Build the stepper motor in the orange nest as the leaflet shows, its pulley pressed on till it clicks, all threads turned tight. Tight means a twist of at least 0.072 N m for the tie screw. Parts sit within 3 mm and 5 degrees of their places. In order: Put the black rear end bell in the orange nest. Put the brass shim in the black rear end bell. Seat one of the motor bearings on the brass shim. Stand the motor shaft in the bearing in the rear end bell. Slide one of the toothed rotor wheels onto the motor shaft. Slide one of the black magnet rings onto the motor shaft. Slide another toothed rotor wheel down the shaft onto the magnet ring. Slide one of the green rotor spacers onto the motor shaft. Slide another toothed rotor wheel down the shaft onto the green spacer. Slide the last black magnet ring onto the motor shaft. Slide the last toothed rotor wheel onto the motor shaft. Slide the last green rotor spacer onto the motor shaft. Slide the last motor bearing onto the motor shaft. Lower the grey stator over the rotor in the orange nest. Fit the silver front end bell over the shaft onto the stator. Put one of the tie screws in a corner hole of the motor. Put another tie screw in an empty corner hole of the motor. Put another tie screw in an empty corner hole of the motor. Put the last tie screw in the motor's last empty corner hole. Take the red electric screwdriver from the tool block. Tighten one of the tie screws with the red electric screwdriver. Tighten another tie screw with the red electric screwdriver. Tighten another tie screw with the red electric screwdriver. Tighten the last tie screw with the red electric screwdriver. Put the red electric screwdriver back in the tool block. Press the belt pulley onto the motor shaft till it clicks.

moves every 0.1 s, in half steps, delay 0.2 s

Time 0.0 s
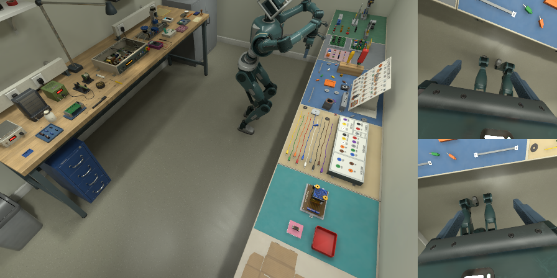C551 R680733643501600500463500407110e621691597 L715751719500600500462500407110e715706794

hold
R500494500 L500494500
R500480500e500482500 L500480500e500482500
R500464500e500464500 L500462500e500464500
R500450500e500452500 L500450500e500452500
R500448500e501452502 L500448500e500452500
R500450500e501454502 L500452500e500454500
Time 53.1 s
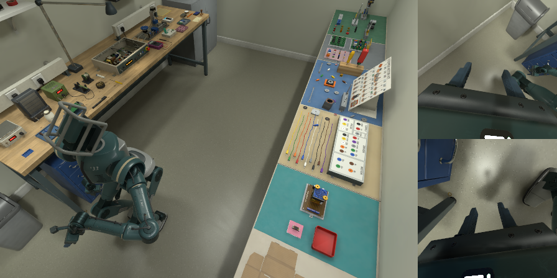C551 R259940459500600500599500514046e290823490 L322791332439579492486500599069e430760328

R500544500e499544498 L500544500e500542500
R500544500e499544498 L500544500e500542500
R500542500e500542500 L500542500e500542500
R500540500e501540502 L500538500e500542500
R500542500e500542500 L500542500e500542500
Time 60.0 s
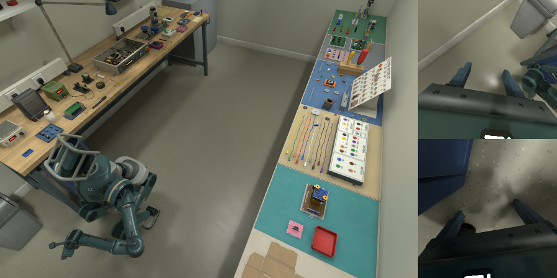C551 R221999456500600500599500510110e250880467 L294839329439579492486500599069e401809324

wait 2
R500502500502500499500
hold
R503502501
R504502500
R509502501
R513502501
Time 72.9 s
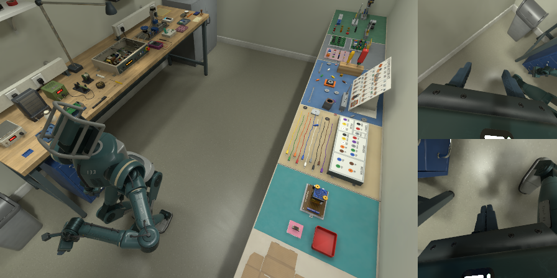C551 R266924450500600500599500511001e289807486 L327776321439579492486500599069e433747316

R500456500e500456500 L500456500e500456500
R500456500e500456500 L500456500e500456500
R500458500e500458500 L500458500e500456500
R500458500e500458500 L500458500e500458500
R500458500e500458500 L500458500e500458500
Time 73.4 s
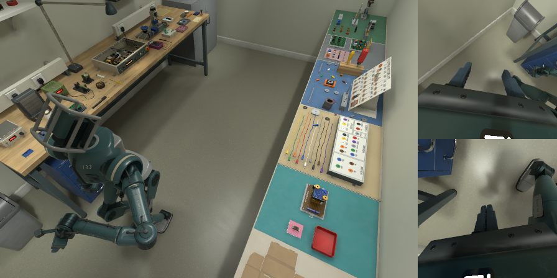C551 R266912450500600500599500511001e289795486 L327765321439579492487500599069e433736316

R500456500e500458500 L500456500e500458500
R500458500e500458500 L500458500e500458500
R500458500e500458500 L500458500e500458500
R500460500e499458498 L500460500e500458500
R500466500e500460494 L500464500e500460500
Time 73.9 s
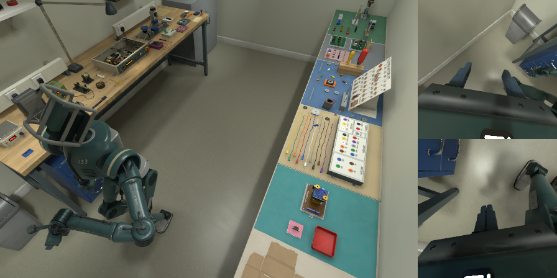C551 R266900450500600500599500511001e289784486 L327753321439579492487500599069e433725316

R500472500e498466490 L500472500e503464501
R502480499e500476494 L500480500e501474502
R500486500e499486498 L500488500e500486500
L500494500
hold
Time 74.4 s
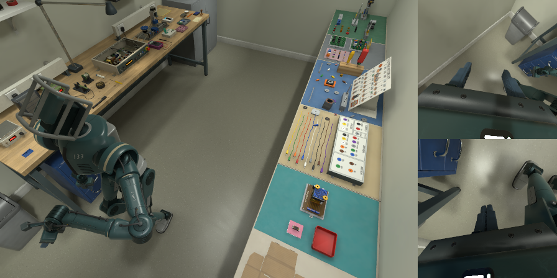C551 R267893450500600500599500511001e289775485 L327745321439579492487500599069e434716316

hold
B500500501
B499502504
B499504508
B498507514
B497510519
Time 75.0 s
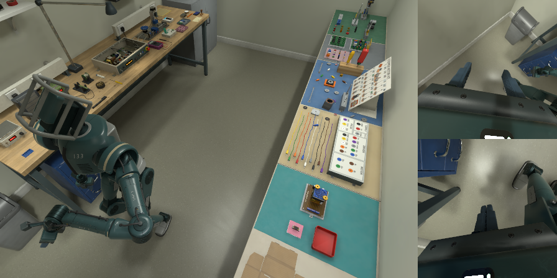C551 R266893450501600500599499511001e289774484 L327745321439579491486500599069e434715317

B497512524
B496514529
L500500500 B495517534
B494519538
B494521542
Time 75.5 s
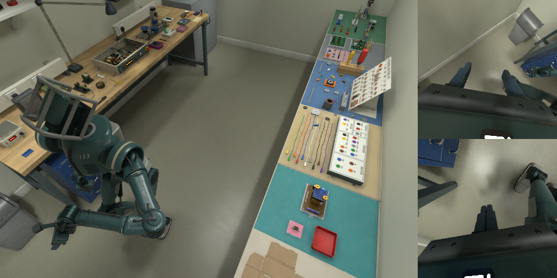C551 R270892442500600500598500518001e290774478 L340745318440579487479500598069e447715322

B493523547
B493526551
B492528555
B491529559
B490530562
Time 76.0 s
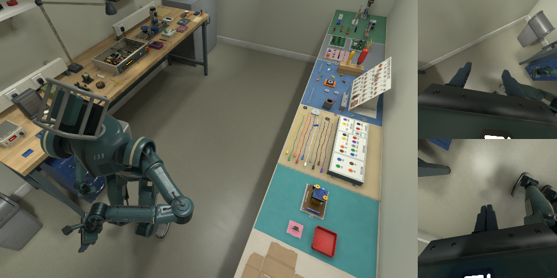C551 R279893429500600500595499532001e294774466 L365745315442579479466500594069e474715335

B489532566
B489534569
B489536572
B488537574
B488538576
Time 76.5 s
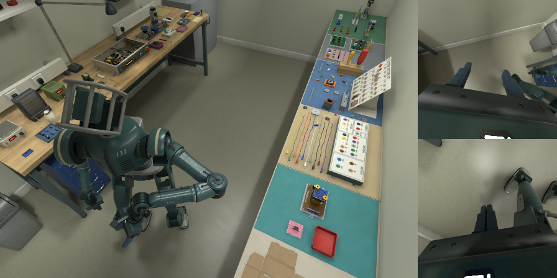C551 R298892408500600500584499554001e303774449 L410745319449579465444500583069e508715363

B487538578
B487539580
B486540581
B486541582
B486541583
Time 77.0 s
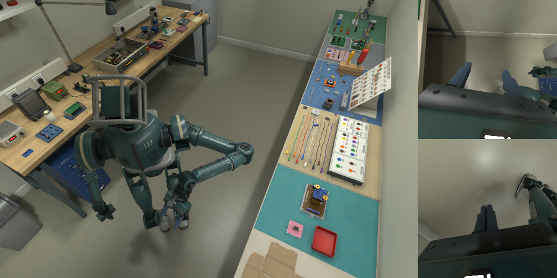C551 R325892391500600501566499575001e319774431 L457745336461579453423500564069e539715405

B486541584
B486541584
B486541584
B487541584
B487541583
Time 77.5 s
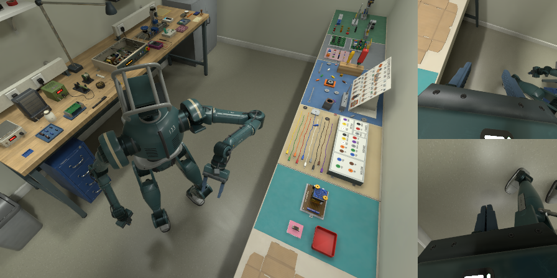C551 R356892382500600501544500590001e341774419 L497745365475579444409500541069e559715459

B487540581
B486540580
B487539579
B487538577
B488537575
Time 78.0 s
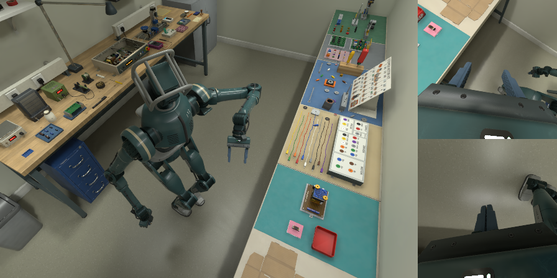C551 R394892383500600501512500599001e365774413 L533745412494579439400500509069e562715515

B488536572
B489534570
B490532566
B490531564
B491530560
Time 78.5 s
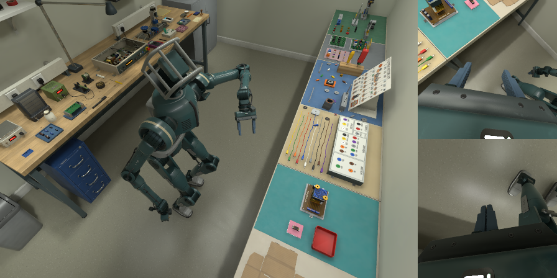C551 R423892392500600500485500599001e388774414 L550745458511579439402500483069e550715565

B492528556
B492526552
B493524548
B493522544
B494520539
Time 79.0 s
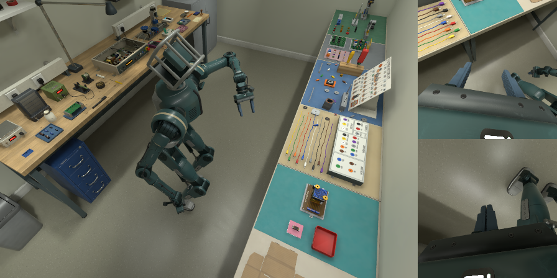C551 R444892405500600500465500594001e405774419 L554745496523579443407500462069e532715601

B495517535
B496515530
B497512526
B497510521
B498508516
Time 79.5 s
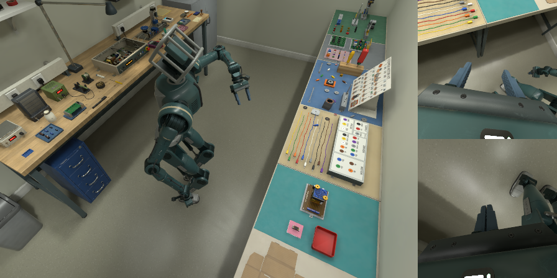C551 R456892416500600500452500588001e415774424 L552745521531579447414500450069e516715622

B499506510
B499503505
hold
B501501500
B502503499
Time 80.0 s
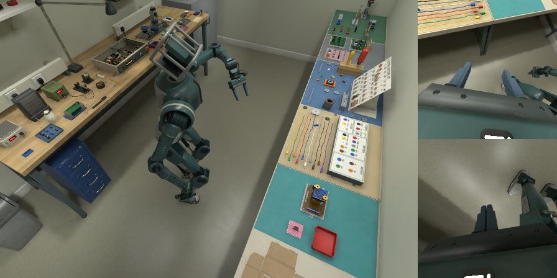C551 R460892421500600500448500585001e419774426 L551745531534579448416500445069e509715629

B503506499
B504508499
B505510499
B505511498
B506513498
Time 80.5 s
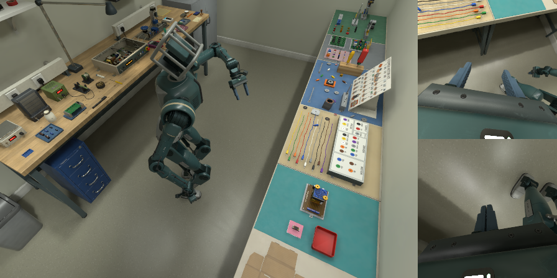C551 R461892423500600500448500585001e420774428 L552745532534579448416500445069e510715631

B507514498
B508516498
B509518497
B510520497
B511521496
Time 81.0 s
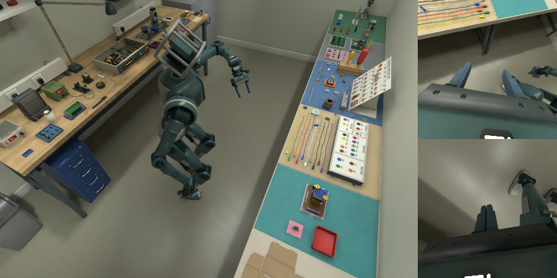C551 R463892428500600500448500586001e423774435 L555745537533579448416500446069e515715637

B512523496
B512524496
B513526496
B514527496
B515529496
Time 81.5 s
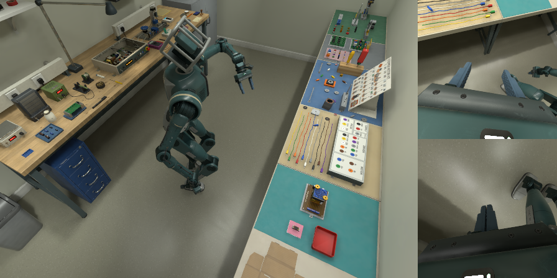C551 R468892439500600500450500586001e428774447 L562745547533579448415500447069e523715647

B515530496
B516532495
B516533495
B517534495
B518535494
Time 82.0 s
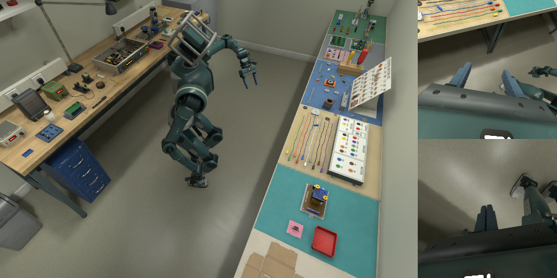C551 R476892455500600500451500587001e435774462 L571745561532579447414500448069e533715661

B518536494
B518537494
B519538494
B520539494
B520539494
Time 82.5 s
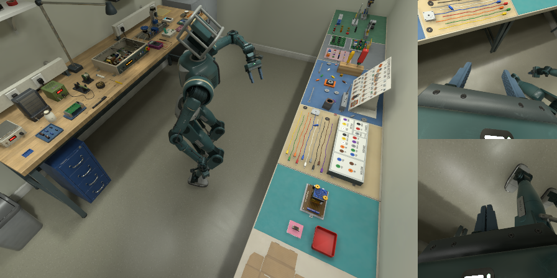C551 R485892472500600500453500588001e444774480 L582745576531579447413500450069e546715677

B520540494
B520540494
B521541494
B522542494
B522543493
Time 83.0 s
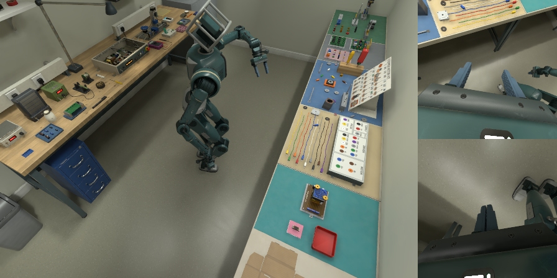C551 R495892491500600500455500589001e454774500 L594745593530579446412500452069e561715695

B521543493
B521542493
B522542494
B522543493
B522543493
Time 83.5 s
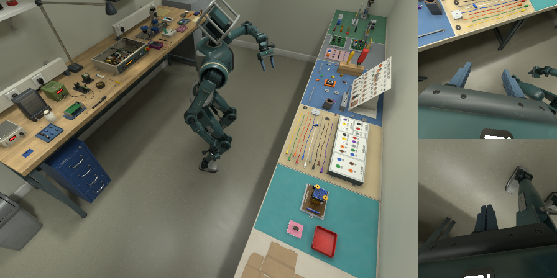C551 R506892512500600500457500590001e466774522 L608745612528579445411500454069e577715714

B521543493
B521543494
B521543494
B522542494
B521541493
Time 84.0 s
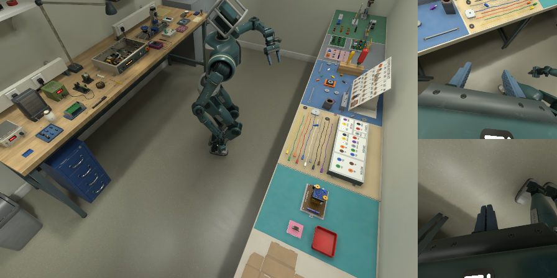C551 R517892530500600500459500591001e478774543 L621745627527579445410500456069e594715733

B521541493
B520540494
B520540494
B520539494
B520538494
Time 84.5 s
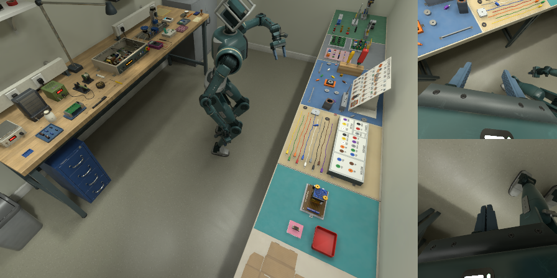C551 R530892551500600500461500592001e491774563 L637745646526579444409500459069e611715750

B519537494
B518537494
B518536495
B517534495
B517533495
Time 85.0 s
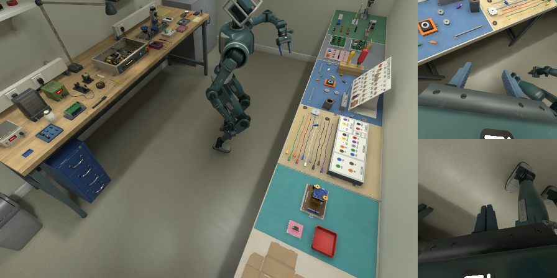C551 R542892569500600500463500593001e503774582 L651745661524579443408500461069e626715766

B516532495
B516531495
B515529495
B514528496
B513527496
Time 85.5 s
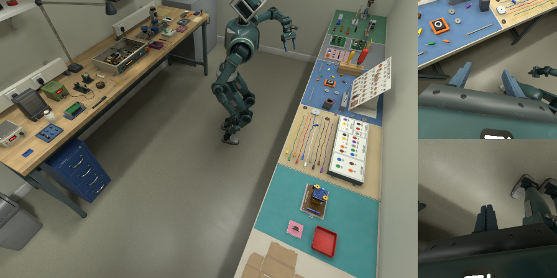C551 R552892584500600500465500594001e513774597 L663745675523579443407500462069e640715779

B512526496
B512524496
B511522497
B511520497
B510519497
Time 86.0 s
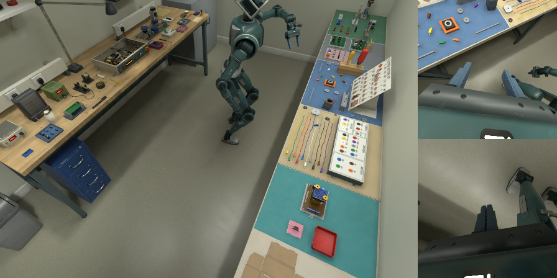C551 R560892595500600500466500594001e522774610 L671745684523579443407500463069e652715790

B509517497
B507515498
B506513498
B506512498
B505510498
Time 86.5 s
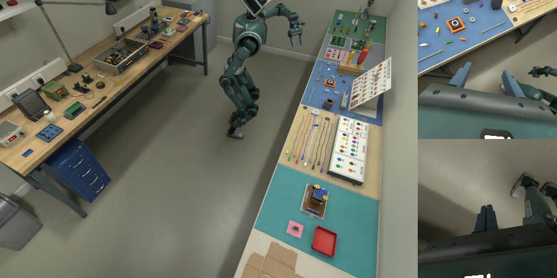C551 R567892604500600500467500594001e528774618 L679745692522579442407500465069e660715797

B504509499
B503507499
B503505499
hold
hold
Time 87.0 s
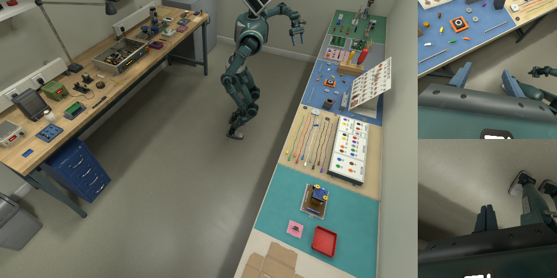C551 R570892608500600500468500595001e531774623 L683745695522579442406500465069e664715801

hold
hold
hold
R514490498500488500500 L499506518506494504500
R533478497500472500500 L499514539513488510500
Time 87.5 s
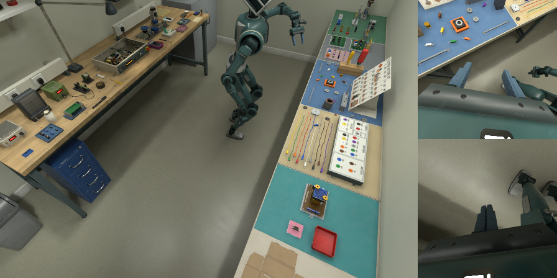C551 R570892609500600500468500595001e532774623 L683745696522579442406500465069e664715801

R562460492500450500500 L496528575523476519500
R582444490500432500500 L496540606532466526500
R595434489502422499500e530482425 L494546626540460529500
R596430491502418499500e538482419 L491548634543458532500
R594428491500416500500e545480421 L490546632543458532500
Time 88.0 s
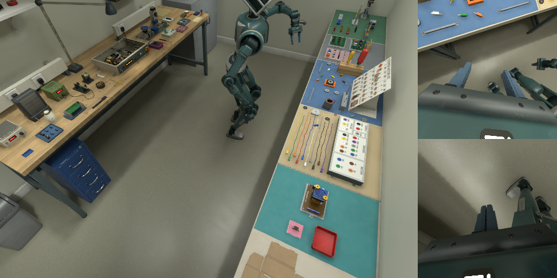C551 R584883607500600500434500575001e533773616 L683751713519591462415496447069e660714806

R591426495500416500500 L490542621539460531500
R585422497503416501500 L493530592530470525500
R582418499503416501500 L495520561521480515500
R578416500502416499500 L497510529511490506500
R572414502502418499500
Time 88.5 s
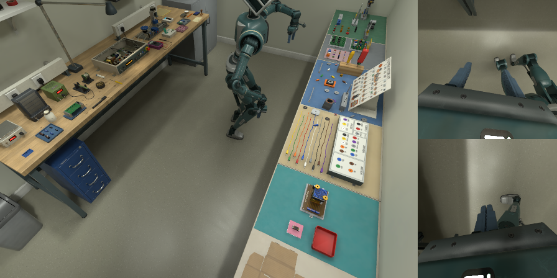C551 R608863606500600500400500509001e544767597 L681761742502600497437498422069e653713813

R570408506500420500500
R568402508500422500500
R566392514503436501500
R565380516503448501500
R560372520500456500500
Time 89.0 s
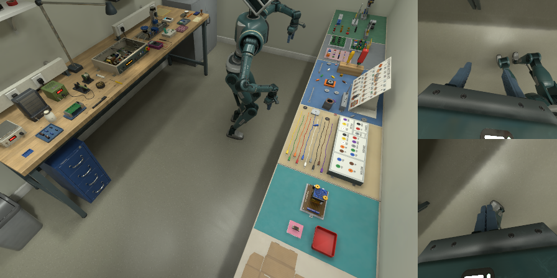C551 R626839607500600499419500441001e557760584 L680761744500600500439500420069e652714814

R554368525500458500500
R546366528500458500500
R539364531500458500500
R532362536501460502500e579468482
R528364536501462502500e587442475
